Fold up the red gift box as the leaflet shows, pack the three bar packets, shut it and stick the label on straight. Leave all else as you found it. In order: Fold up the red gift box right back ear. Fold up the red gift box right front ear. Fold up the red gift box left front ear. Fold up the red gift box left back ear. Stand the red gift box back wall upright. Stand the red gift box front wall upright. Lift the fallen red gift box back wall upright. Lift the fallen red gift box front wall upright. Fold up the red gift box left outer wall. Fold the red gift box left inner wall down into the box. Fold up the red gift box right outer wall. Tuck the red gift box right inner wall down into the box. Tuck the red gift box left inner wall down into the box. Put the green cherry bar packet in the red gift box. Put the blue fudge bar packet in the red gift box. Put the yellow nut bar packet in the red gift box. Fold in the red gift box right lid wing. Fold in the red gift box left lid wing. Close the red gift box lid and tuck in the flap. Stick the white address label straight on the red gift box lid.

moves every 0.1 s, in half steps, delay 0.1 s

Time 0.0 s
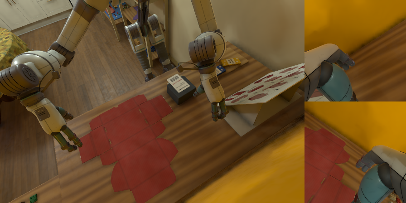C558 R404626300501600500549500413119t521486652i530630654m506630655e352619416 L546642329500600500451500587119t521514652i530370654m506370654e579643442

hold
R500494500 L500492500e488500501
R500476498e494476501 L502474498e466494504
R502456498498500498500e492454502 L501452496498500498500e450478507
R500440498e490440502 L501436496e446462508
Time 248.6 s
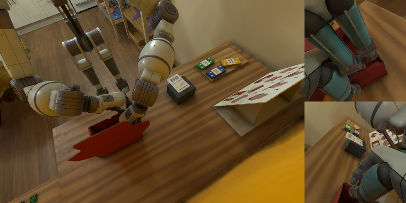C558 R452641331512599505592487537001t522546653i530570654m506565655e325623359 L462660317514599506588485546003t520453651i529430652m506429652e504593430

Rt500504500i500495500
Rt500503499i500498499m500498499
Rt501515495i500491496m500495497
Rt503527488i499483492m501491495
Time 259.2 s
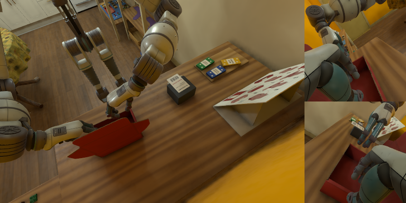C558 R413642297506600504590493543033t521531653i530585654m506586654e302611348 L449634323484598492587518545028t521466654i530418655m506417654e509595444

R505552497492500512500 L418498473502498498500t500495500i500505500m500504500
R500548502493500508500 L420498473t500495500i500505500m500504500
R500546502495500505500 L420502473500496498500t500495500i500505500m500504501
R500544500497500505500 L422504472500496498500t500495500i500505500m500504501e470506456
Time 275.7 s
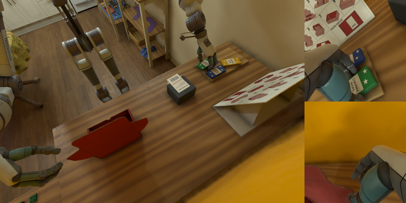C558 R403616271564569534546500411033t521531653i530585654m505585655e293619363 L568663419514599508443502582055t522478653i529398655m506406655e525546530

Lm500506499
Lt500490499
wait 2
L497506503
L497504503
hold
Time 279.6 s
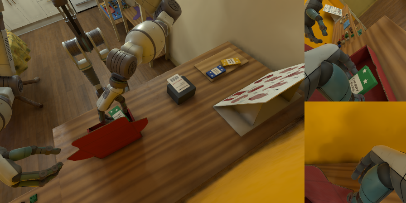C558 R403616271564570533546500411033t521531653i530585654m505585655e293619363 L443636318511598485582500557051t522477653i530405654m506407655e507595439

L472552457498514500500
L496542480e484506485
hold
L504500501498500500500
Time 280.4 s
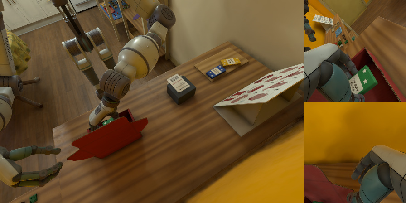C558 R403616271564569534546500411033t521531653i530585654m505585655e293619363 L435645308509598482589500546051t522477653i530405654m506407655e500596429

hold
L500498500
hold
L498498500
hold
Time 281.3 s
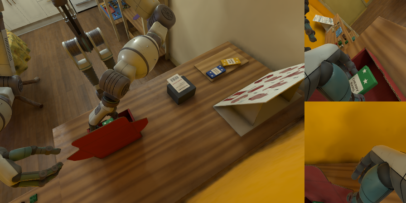C558 R403616271564569533546500411033t521531653i530585654m505585655e293619363 L435645308509598482589500546051t522477653i530405654m505407655e500596429

L494556501
L492562502
L496556499
L498554498
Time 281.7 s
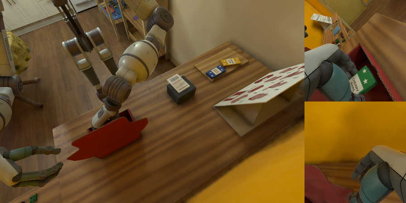C558 R403616271564569534546500411033t521531653i530585654m505585655e293619363 L434654308509598483589500546051t522477653i530404654m505407655e498600430

L500548498
L502538500
L502524500t499495499i500501500m501505499
L500510500t500501500i500501500m500501500
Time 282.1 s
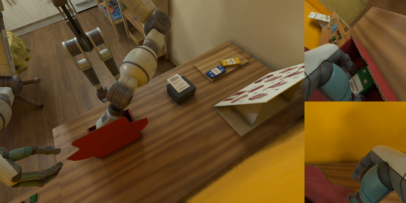C558 R403616271564569533546500411033t521531653i530585654m505585655e293619363 L434664308509598483589500546051t522477653i530404654m505407655e495603430

Li500499500m500499500
hold
L500502500t500500499i500498500m500499500
Lt500501500i500497500m500499500
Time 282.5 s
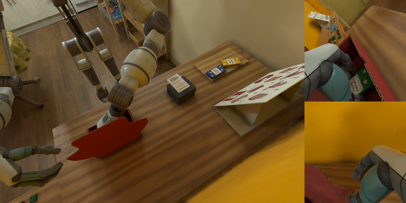C558 R403616271564569533546500411033t521531653i530585654m505585655e293619363 L434665308509598482589500546054t522479654i530404654m505405655e495603430

Lt500505500i500493500m500494500
Lt500509500i500488500m500492499
Lt500508500i500487500m500492499
Li501489501m500496500
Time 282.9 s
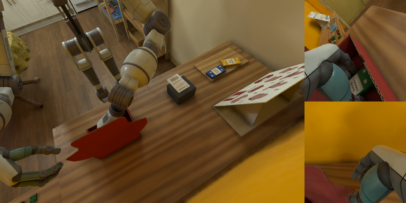C558 R403616271564569534546500411033t521531653i530585654m505585655e293619363 L434665308509598482589500546064t522483653i529398654m505400655e495603431

Li501493500
hold
Li500499500
Li500501501
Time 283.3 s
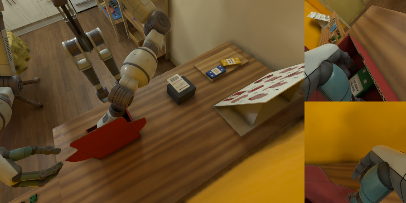C558 R403616271564569534546500411033t521531653i530585654m505585655e293619363 L434665308509598482589500546076t521488653i530387654m505396655e495603431

Li500503501
Li500504500
Li500504500
L500500500i500504500
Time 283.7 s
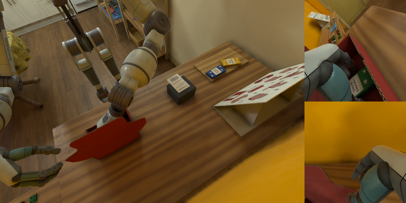C558 R403616271564569533546500411033t521531653i530585654m505585655e293619363 L434665308509598482589501546076t521488653i530389655m505396655e494603430

L500490502i500504500
L500478502i500504500
L498468502
L497460505t500501500i500499500m500499500
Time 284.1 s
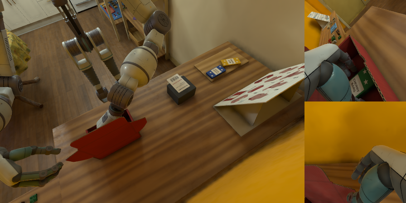C558 R403616271564569534546500411033t521531653i530585654m505585655e293619363 L434663309509598483589500546073t521488653i530393655m505396655e495603431

L499428513502498500500i500499500
L505394523502494500500i500501500
L538396541500484500500
L575430559500472502500
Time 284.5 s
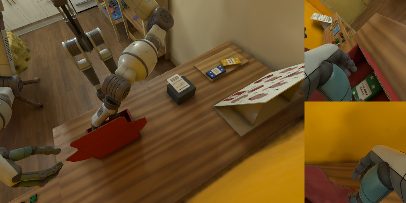C558 R403616271564569534546500411033t521531653i530585654m505585655e293619363 L434649311510598483588500548074t521489653i530393655m505395655e499599431

L606462571500464502500
L616474570500460502500
L618482570500460502500e553472609
L618484570502460502500
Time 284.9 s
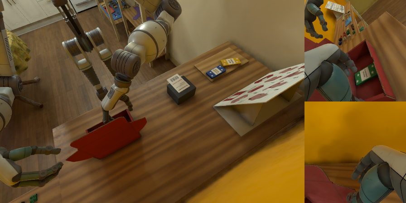C558 R403616271564569534546500411033t521531653i530585654m505585655e293619363 L452638324512598485575501566074t521489653i530395655m505395655e511595449

L618484570502460502500
L618486570502460502500
L618490570500460500500
L618490570500460500500
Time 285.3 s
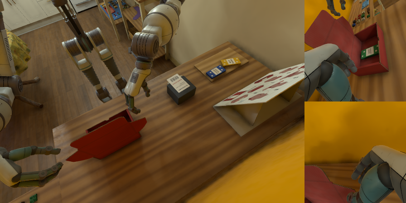C558 R403616271564569534546500411033t521531653i530585654m505585655e293619363 L476635338514598490553501585074t521489653i530395655m505395655e519588471

L618494570500462500500
L618496570502462500500
L618500570502464500500
L618502570502464500500
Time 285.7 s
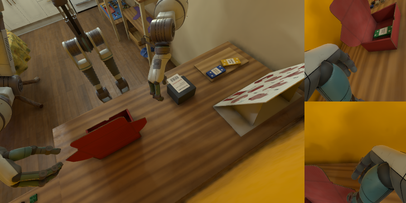C558 R403616271564569533546500411033t521531653i530585654m505585655e293619363 L500633352516598494529501596074t521489653i530395655m505395655e524580491

L620504571500464500500
L620508571500464500500
L618510570500464500500
L616512568502466500500e506444554
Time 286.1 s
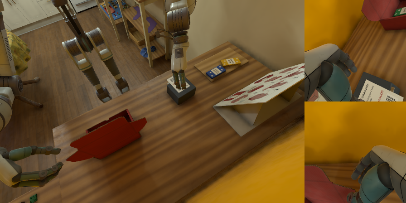C558 R403616271564569533546500411033t521531653i530585654m505585655e293619363 L524634367517599498504501600074t521489653i530395655m505395655e526569507

L618514570502466500500
L620516570500466500500
L618520570500466500500
L618518570500466500500
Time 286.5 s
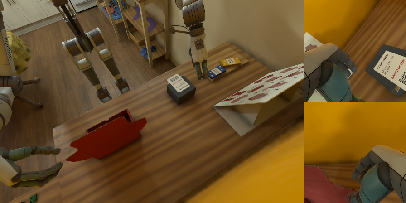C558 R403616271564569533546500411033t521531653i530585654m505585655e293619363 L548637381516599503480501598074t521489653i530395655m505395655e527558517

L620518570502468500500
L613526567502468500500
L589558550500476500500
L556586532500484500500
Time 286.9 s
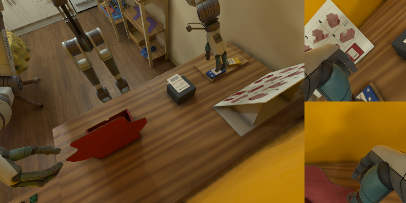C558 R403616271564569533546500411033t521531653i530585654m505585655e293619363 L571641396514599507458500591074t521489653i530395655m505395655e527552522

L524572515
L509530504
hold
hold
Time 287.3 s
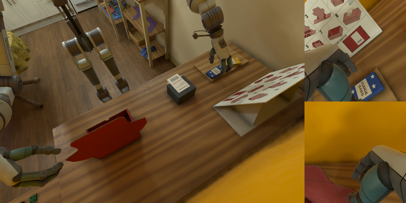C558 R404616271564570533546500411033t521531653i530585654m505585655e293619363 L579652400513599508452500588074t521489653i530395655m505395655e525558521

hold
hold
L500526498500498500500
L500550498500496500500
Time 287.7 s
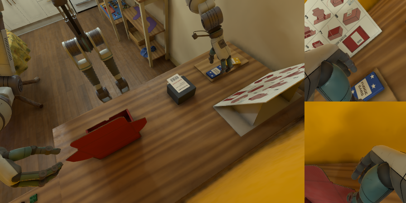C558 R403616271564569533546500411033t521531653i530585654m505585655e293619363 L579653400514599508452500588074t521489653i530395655m505395655e525558521

L498558498
L502542500500498498500
L502522500
hold
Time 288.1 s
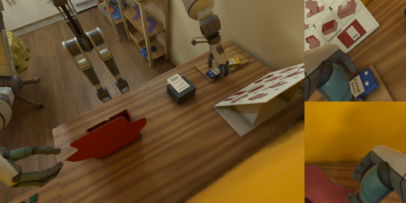C558 R403616271564569533546500411033t521531653i530585654m505585655e293619363 L579662400513599508450500587074t521489653i530395655m505395655e524565519

L500500500
Lt500498500i500501500m500502500
Lt500495500i500505500m500505500
hold
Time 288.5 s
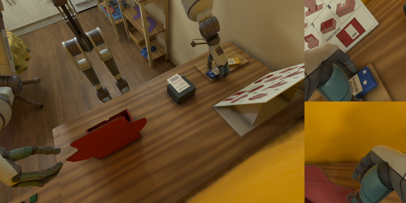C558 R403616271564569533546500411033t521531653i530585654m505585655e293619363 L579663400514599508450500587073t521489653i530395655m505396655e523566518

Lt500495500i500505500m500505500
Lt500496500i500505500m500506500
Lt500496500i500505500m500506500
Lt500496500i500501500m500506500
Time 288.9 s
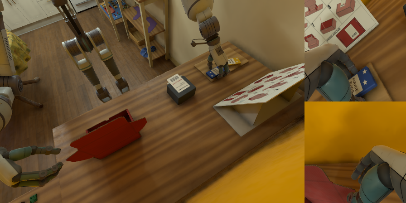C558 R403616271564569533546500411033t521531653i530585654m505585655e293619363 L579663400514599508450500587061t521484653i530401655m505403655e523566518

Lt500496500m500506500
Lt500496500m500506500
Lt500495500m500501500
Lt500497500i500503500m500501499
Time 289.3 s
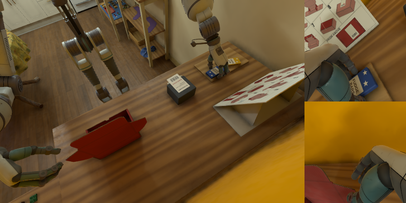C558 R403616271564569534546500411033t521531653i530585654m505585655e293619363 L579663400514599508450500587056t521481653i530401655m505409655e523566518

Lt501493499i500506499m501502498
Lt501490499i500508499m501505499
hold
Lt500490499i500508499m500507499
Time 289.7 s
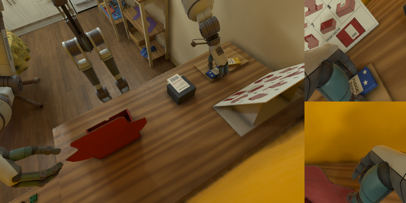C558 R403616271564569534546500411033t521531653i530585654m505585655e293619363 L579663400514599508450500587053t522479653i530404654m506408655e523566518

hold
hold
L500488500
L500472500
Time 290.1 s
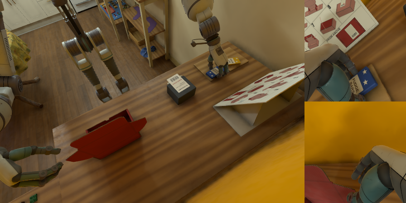C558 R403616271564569534546500411033t521531653i530585654m505585655e293619363 L579663400514599508450500587051t522478653i530406654m506408655e523566518

L500436500i500503500m500507498e513452513
L496408499
L481390488500506500500
L454400476500514502500
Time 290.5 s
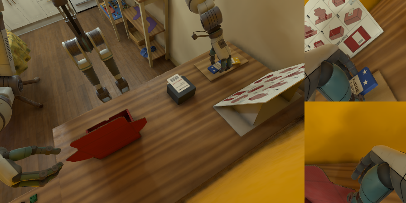C558 R404616271564569533546500411033t521531653i530585654m505585655e293619363 L579649400514599508450500587050t522478653i530407654m505409655e525558521

L420426452500524500500
L393456436500530500500
L375480425500534500500
L374484424500536500500
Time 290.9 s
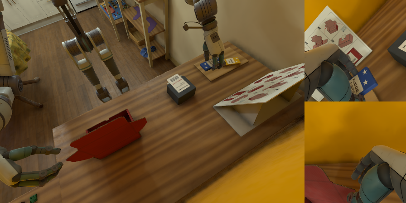C558 R403616271564569534546500411033t521531653i530585654m505585655e293619363 L562636390516599505466500594050t522478653i530407654m505409655e527552521

L372488424500536500500
L372486424500536500500
L370488424500536500500
L372488424498538500500
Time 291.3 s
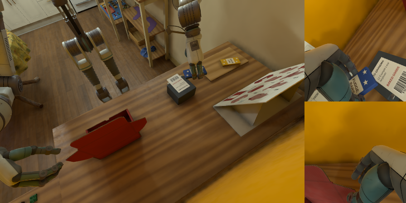C558 R403616271564570533546500411033t521531653i530585654m505585655e293619363 L536634374518598501490500599050t522478653i530407654m505409655e527562514

L372494424498538502500
L375494425500540500500e495552423
L373496426500540500500e493552415
L375498425500540500500e490550410
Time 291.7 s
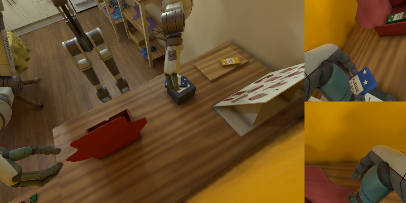C558 R403616271564570533546500411033t521531653i530585654m505585655e293619363 L511632359518598497517500599050t522478653i530407654m505409655e525574500

L372500424500540500500
L374500424498540500500
L373504426500542500500
L375508425500542500500
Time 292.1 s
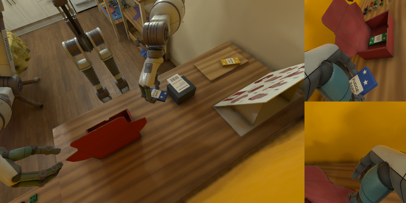C558 R403616271564570533546500411033t521531653i530585654m505585655e293619362 L485633343516598492544501590050t522478653i530407654m505409655e522584481

L374506424500544500500
L375508425498544500500
L375508425498544500500t498490499i500502500
L375510425500542500500
